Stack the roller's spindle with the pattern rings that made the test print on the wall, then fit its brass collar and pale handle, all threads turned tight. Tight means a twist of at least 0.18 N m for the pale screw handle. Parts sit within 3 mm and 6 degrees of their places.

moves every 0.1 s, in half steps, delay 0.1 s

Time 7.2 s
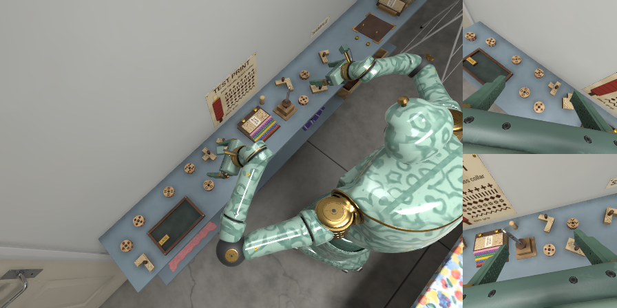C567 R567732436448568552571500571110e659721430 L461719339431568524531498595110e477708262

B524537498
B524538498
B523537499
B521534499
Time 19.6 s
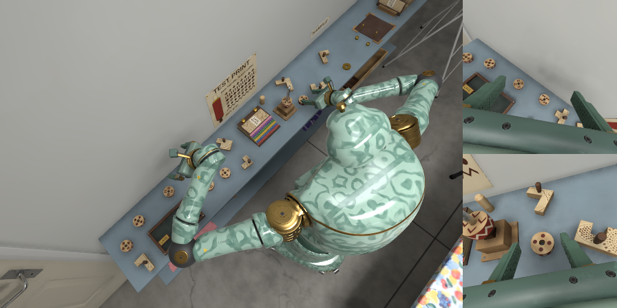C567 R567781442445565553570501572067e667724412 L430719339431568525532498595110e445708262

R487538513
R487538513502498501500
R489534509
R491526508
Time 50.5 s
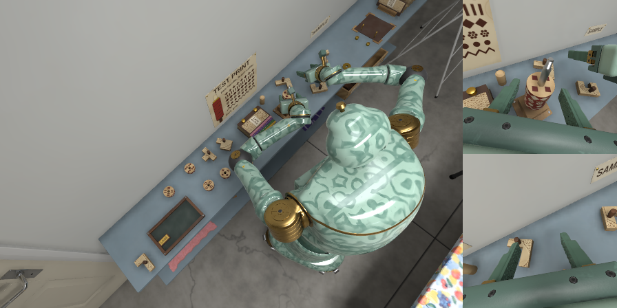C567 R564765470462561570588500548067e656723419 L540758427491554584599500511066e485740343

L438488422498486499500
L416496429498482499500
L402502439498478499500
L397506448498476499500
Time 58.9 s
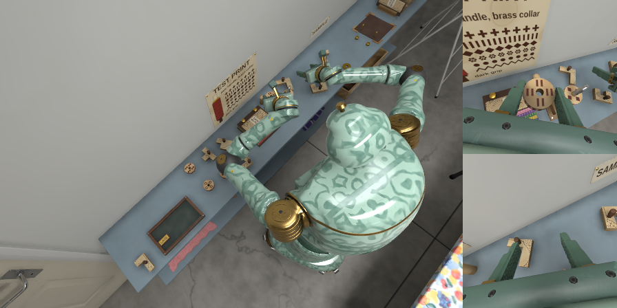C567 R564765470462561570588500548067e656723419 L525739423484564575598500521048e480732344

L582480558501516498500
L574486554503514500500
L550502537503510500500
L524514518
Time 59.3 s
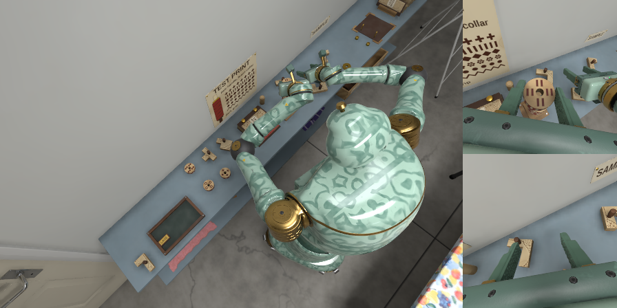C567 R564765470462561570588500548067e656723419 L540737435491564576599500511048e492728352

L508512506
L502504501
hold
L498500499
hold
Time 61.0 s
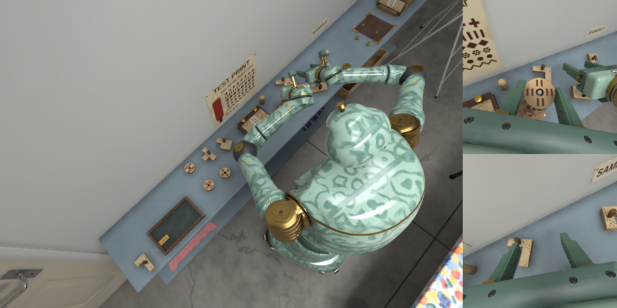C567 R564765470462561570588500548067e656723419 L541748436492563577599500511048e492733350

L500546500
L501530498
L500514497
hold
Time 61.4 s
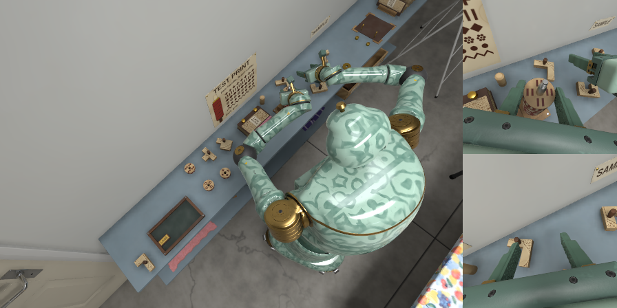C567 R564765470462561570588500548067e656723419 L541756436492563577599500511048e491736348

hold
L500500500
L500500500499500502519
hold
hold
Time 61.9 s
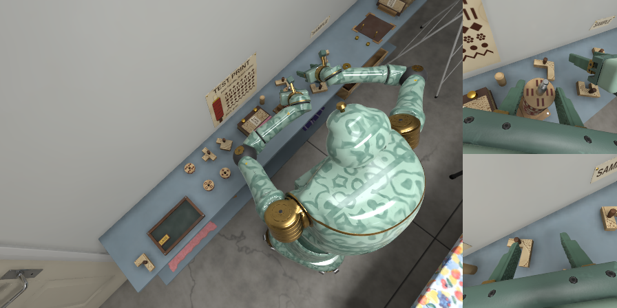C567 R564765470462561570588500548067e656723419 L541756436491564576599500511067e492736348

L501498498
hold
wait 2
R489486488500498500500 L503492481
R474470475500494500500 L501482462
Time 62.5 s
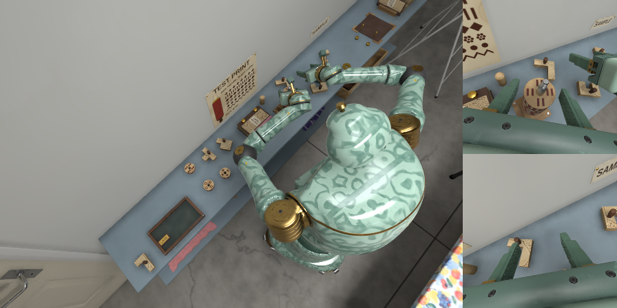C567 R563764470462561569588500548067e656723419 L541756435491564576599500511067e491737348

R456450463500490500500 L486466442500498500500
R442438451500486500500 L468452432500494500500
R435430443500482500500 L445444438500492500500
R432430441498482499500 L428440452500490500500e452490476
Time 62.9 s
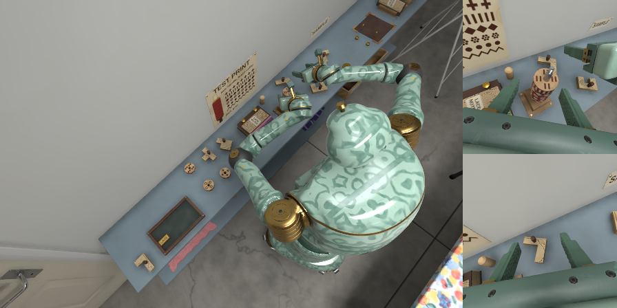C567 R553753461456561566583500555067e649722423 L537748423490563577599500513067e483737344

R429434438500480497500 L416438463500488500500e452484476
R427440434500478500500 L411440472500486500500
R425454427500476500500 L409440478500484500500
R426474420500474500500 L406440481500484500500
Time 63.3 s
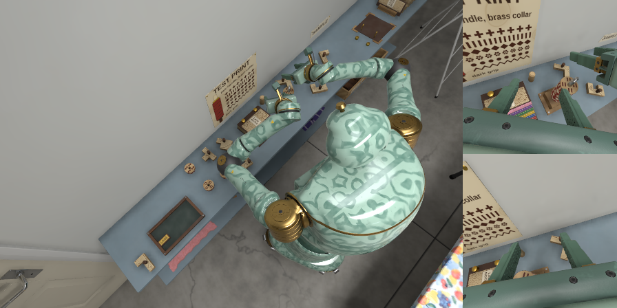C567 R538739447447562558573500568067e636719427 L519735415483563576598500522067e472732338

R430504415498474499500 L405440483500486500500
R434530414498474499500 L408440483502486501500
R438540412500472500500 L412442484502488501500e462470471
R441540409500472500500 L419448484500490500500e469474471
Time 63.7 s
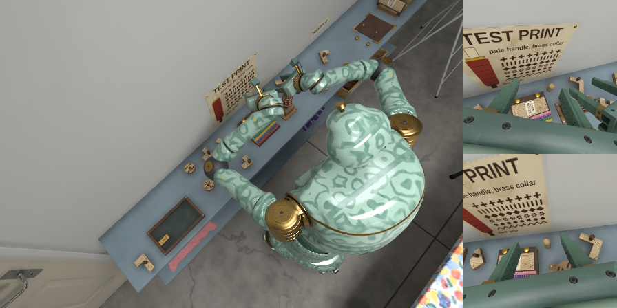C567 R522742428437562546559499581067e622723428 L498721411475562574595499532067e463724332

R441536406500472500500 L439460488500494500500
R441534406497472500500 L461474491500496500500
R442536404498472499500 L480488496
R443534406500474500500
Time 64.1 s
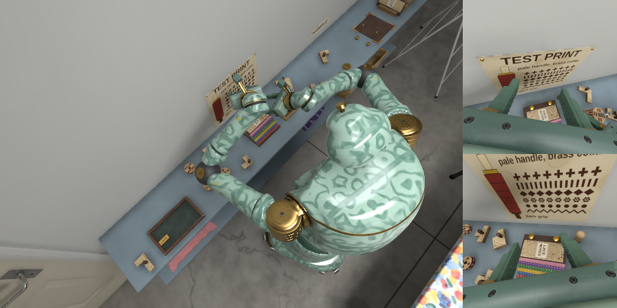C567 R509750407429563531540500592067e609729425 L486714409472563573593499536067e459721328

R443532406500474500500
R443534406498474499500
R443534406498474499500 L501498498
R443532406499474502500
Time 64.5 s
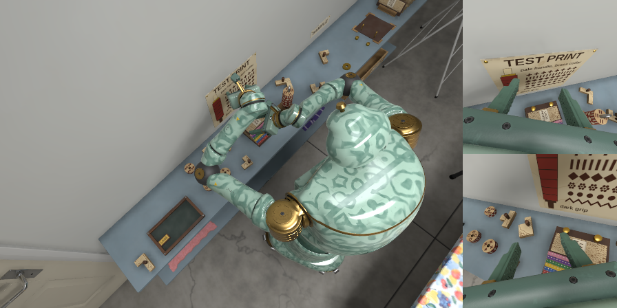C567 R497758386425564517522500598067e594734420 L486714409472563573593499536067e459721328

R443534406499476502500
R445536407498478499500
R442538410500480500500
R443540413500482500500
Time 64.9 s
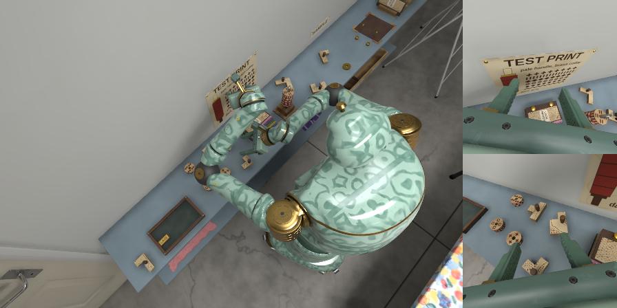C567 R484765366423564503504500600067e580739410 L486714409472563573593499536067e459721328

R445548423500484500500
R449552436499488502500
R463546464499494502500
R479538488
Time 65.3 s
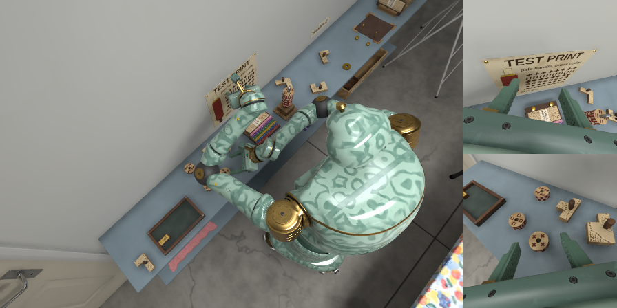C567 R472776350423564495493500600067e570742399 L486714409472563573593499536067e459721328

R492522501
R499506502
hold
hold
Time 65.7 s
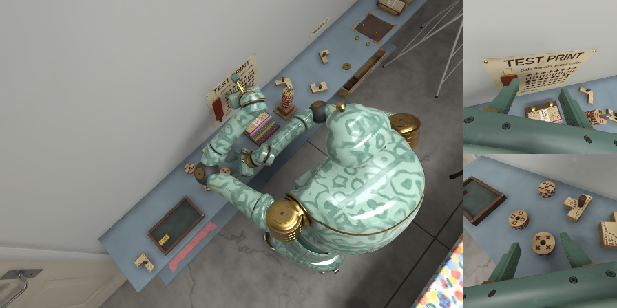C567 R470780349423564495493500600067e570743398 L486714409472563573593499536067e459721328

hold
hold
L503498500
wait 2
L501500498
hold
R498502499
R493516499
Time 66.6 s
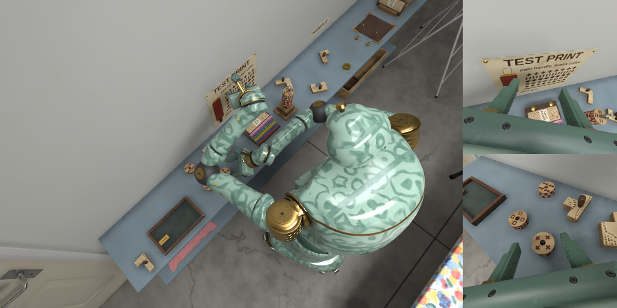C567 R470780349423564495493500600067e570743398 L486714409472563573593499536067e459721328

R486530498
R483538499
R483540499500498500500
R484534497
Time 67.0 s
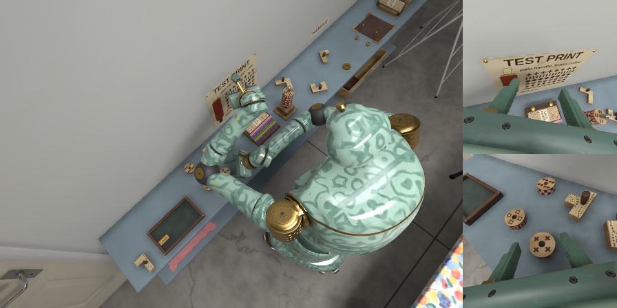C567 R467787349423564494493500600067e568746394 L486714409472563573593499536067e459721328

R487526500
R494514500
hold
hold
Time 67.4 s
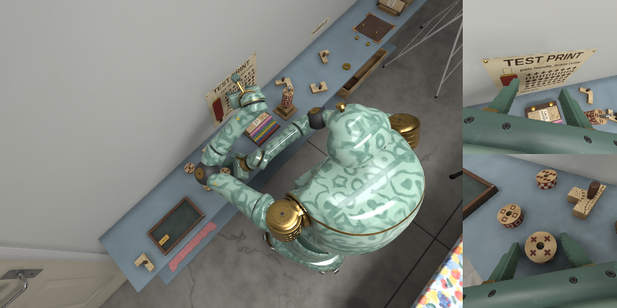C567 R465792349423564494492500600067e567746392 L486714409472563573593499536067e459721328

R501498498500500500475
hold
hold
hold
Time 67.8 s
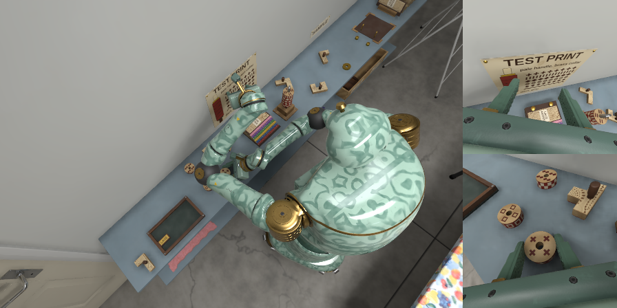C567 R465792349423564494492500600048e567746392 L486714409472563573593499536067e459721328

R503496500
R510482501
R519464505e512496520
R535444521500502500500e523490538
R550432540500506500500
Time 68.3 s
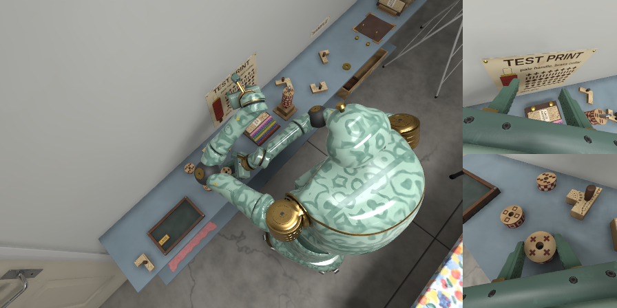C567 R468786350423564494493501600048e570745397 L486714409472563573593499536067e459721328

R559432554500510500500
R563438565500512500500
R563442571500512500500
R563446574501512498500
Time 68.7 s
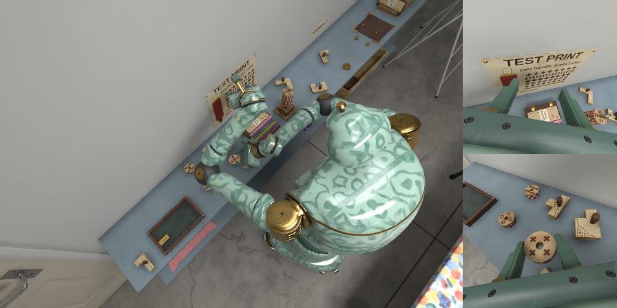C567 R481772363423563500500500600048e582740411 L486714409472563573593499536067e459721328

R564448577500514497500
R565450578498516499500e566474545
R565452578500516500500
R567452579500516500500
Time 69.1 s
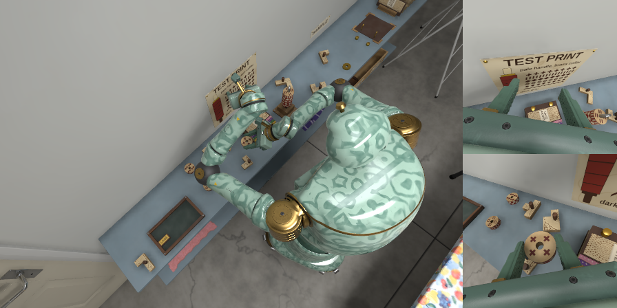C567 R495761380424564508510501599048e596734421 L486714409472563573593499536067e459721328

R567452579500516500500
R567456579501516498500
R568456581501516498500
R568456581500516500500
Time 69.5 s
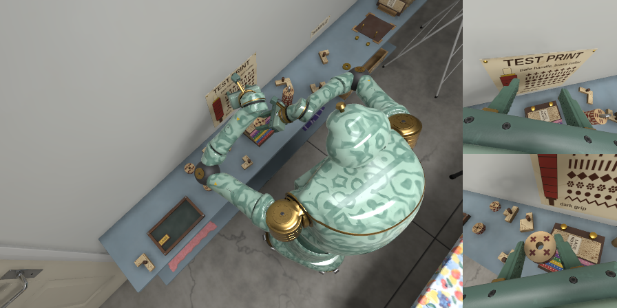C567 R509751397425564517522500598048e614725427 L486714409472563573593499536067e459721328

R569458579500516500500
R568458581500514500500
R568460581500512500500
R569462579500512500500
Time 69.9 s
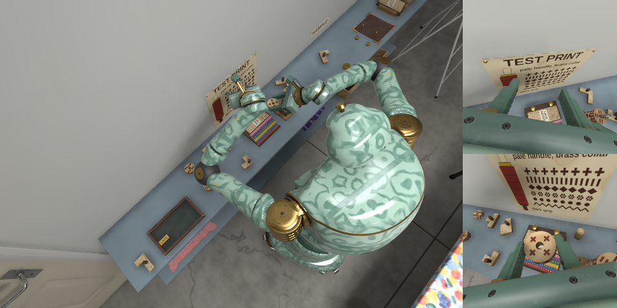C567 R524742415427564525532500595048e634717428 L486714409472563573593499536067e459721328

R568466578500512500500
R562478570500510500500
R541498547
R521516525
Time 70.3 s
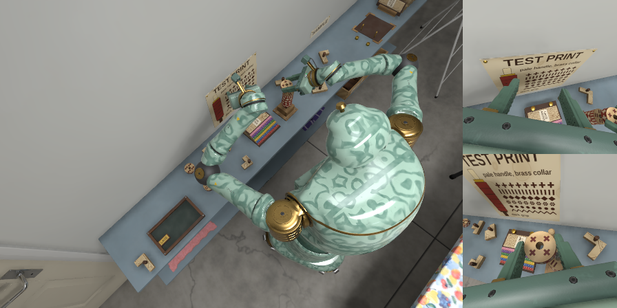C567 R538737431429564530539500592048e649713424 L486714409472563573593499536067e459721328

R508516509
hold
hold
hold
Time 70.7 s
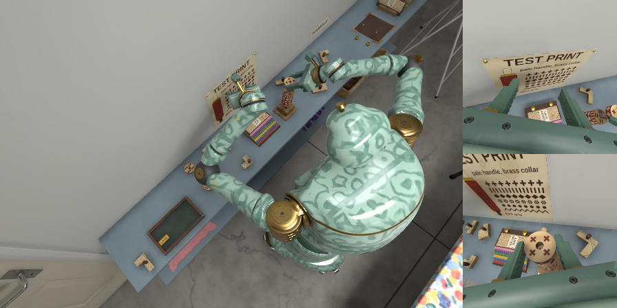C567 R539740433429564530539500592048e650714424 L486714409472563573593499536067e459721328

hold
hold
R498498499
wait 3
R501510498
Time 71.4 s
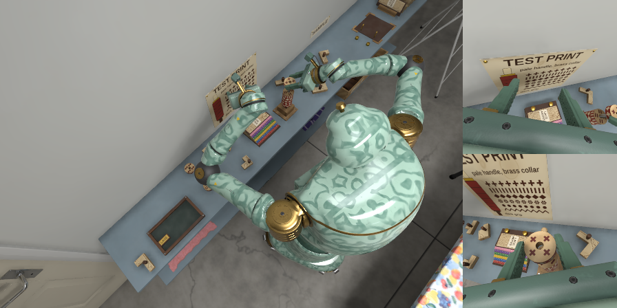C567 R539739433429564530539500592048e650714424 L486714409472563573593499536067e459721328

R501522498
R503528500
R503530500
R501534498
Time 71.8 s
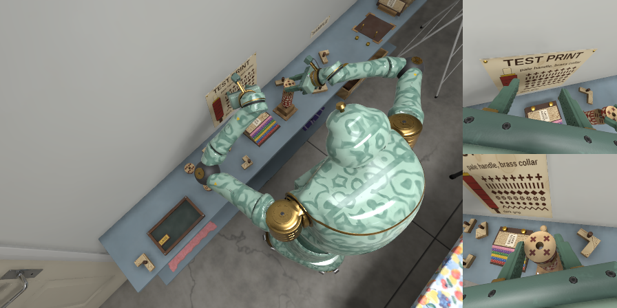C567 R539745433429564530539500592048e651717423 L486714409472563573593499536067e459721328

R501534498
R501528498
R500522500
R500510500
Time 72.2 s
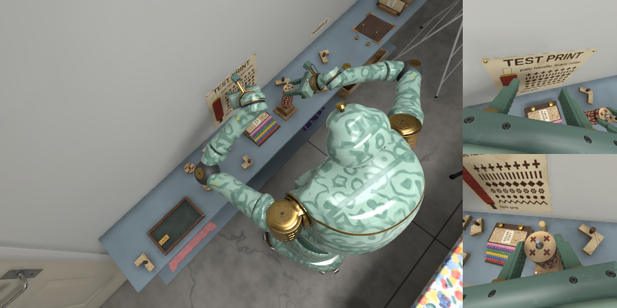C567 R539752433429564530539500592048e651720422 L486714409472563573593499536067e459721328

hold
R501500498
hold
R501500498501502498519
hold
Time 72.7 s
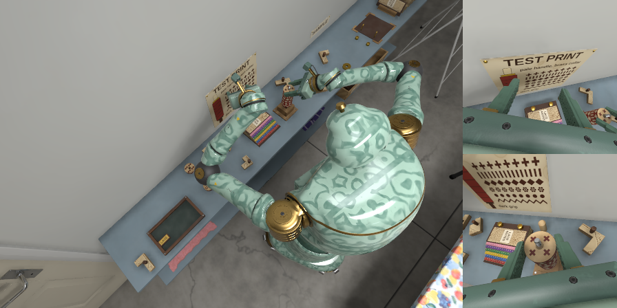C567 R540752433430564531540500592050e651720422 L486714409472563573593499536067e459721328

hold
hold
hold
hold
R515492492500500500492
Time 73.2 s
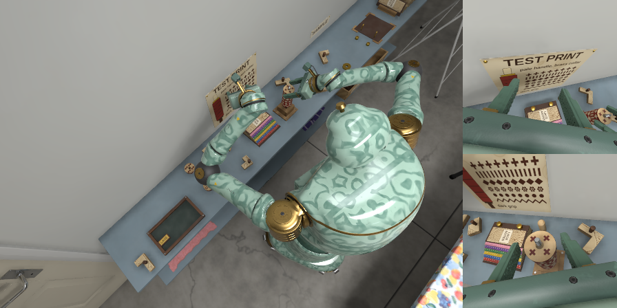C567 R540752433430564531540500592067e651720422 L486714409472563573593499536067e459721328

R536486485
R563484493500508500500
R583488507500516500500
R585502532502524501500
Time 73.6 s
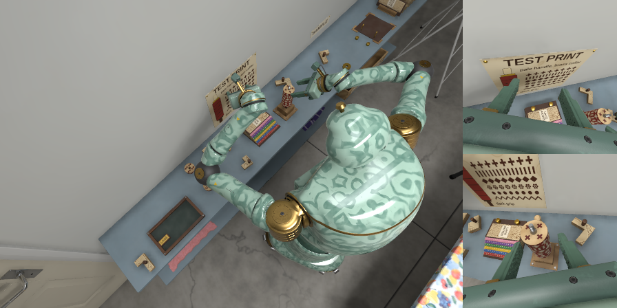C567 R552750432432564535546499589059e662715417 L486714409472563573593499536067e459721328

R577518557502532501500
R566528568503536500500
R556530570504536501500
R549528570504536501500
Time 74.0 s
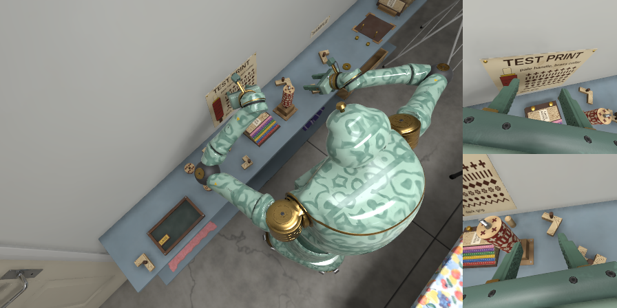C567 R567755446442563553567499575059e671714411 L486714409472563573593499536067e459721328

R545528564503536500500
R544528560503536500500
R544526560504536501500
R546524557503538503500
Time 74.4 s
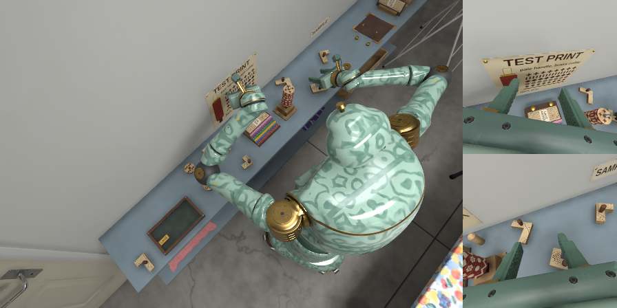C567 R576761460458561568584498554059e670716411 L486714409472563573593499536067e459721328

R549526554503538503500
R555520546504536501500
R564516538503536500500
R571512536503536500500
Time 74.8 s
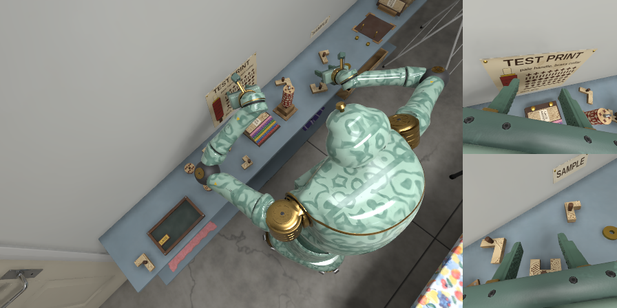C567 R589766471478559578596498528059e670718411 L486714409472563573593499536067e459721328

R574512533503536500500
R577512533503538503500
R581512537503538503500
R584514539503536500500
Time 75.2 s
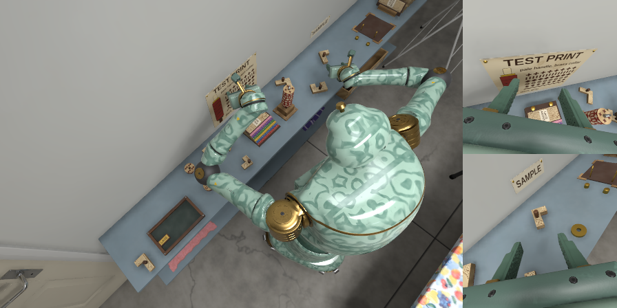C567 R606769479500557582600499500059e671717410 L486714409472563573593499536067e459721328

R586520541503536500500
R582534542503532500500
R567542541502524501500
R541540529502514501500
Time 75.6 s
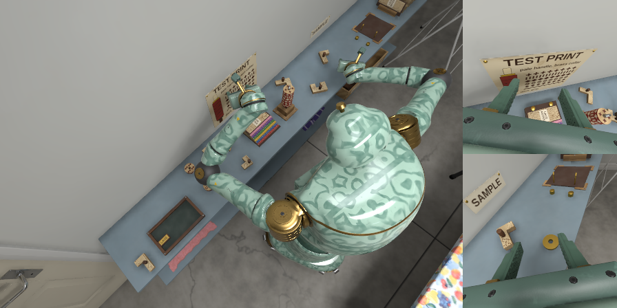C567 R623776489519556581597500477059e671719410 L486714409472563573593499536067e459721328

R516532518
R504518508
hold
hold
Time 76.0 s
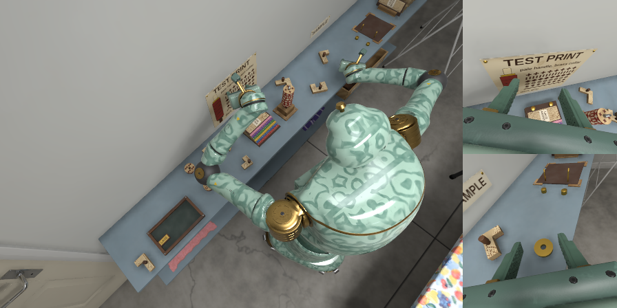C567 R625781491521556581597500475059e670721410 L486714409472563573593499536067e459721328

hold
R500516506
R503532513e484512510
R504540517e484512510
R504540517
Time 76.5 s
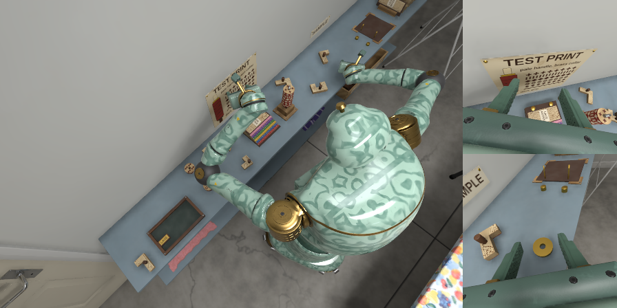C567 R625786493521556581597500475059e667723412 L486714409472563573593499536067e459721328

R504534514
R504526511
R500514506
hold
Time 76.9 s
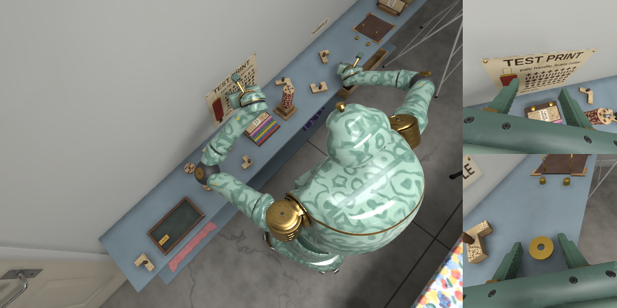C567 R626793496520556580597500475059e665726413 L486714409472563573593499536067e459721328

hold
hold
hold
R501498498500500500475
hold
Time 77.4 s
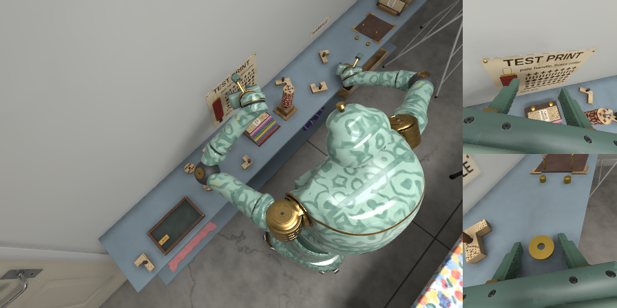C567 R626793496520556580597500475059e665726413 L486714409472563573593499536067e459721328

hold
hold
R500496500
R498482493500500500493
R491464482
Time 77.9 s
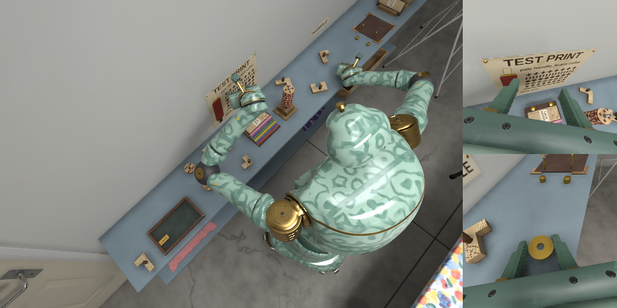C567 R626792496520556580597500475041e665725413 L486714409472563573593499536067e459721328

R474448468500496500500
R456438456500492500500
R441438448500488500500
R430444447500486500500
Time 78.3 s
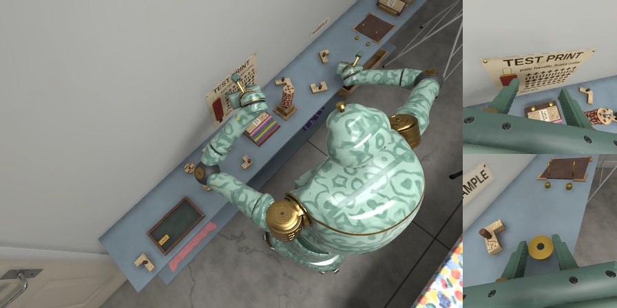C567 R619781488517556581598500479041e669721411 L486714409472563573593499536067e459721328

R423448446500484500500
R418450445500482500500
R417452446500480500500
R417454446500480500500
